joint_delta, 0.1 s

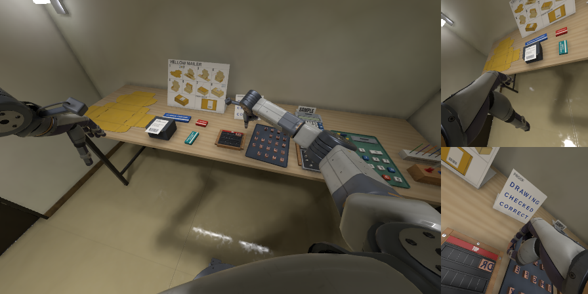R joints 64 37 -60 71 -147 78 -115, 714 -331 71, 0 -1 -100, 82 -57 0, 5, tips 15 31 124, 16 58 125, 6 44 68, -10 40 60, -21 40 55. L joints 65 57 -42 121 61 -97 49, 518 260 257, 0 0 -100, -100 0 0, 96, tips 15 12 123, 21 -106 124, 4 -106 125, -13 -107 122, -28 -104 102. Torso joints 641. Base. Camera 127 -21 573, 66 -18 -73, -26 -96 0

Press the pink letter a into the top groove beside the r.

R482476502547484522518495t502517495i503484494m500500498r500501498l500501498 L499500500500499501500500 B500500500
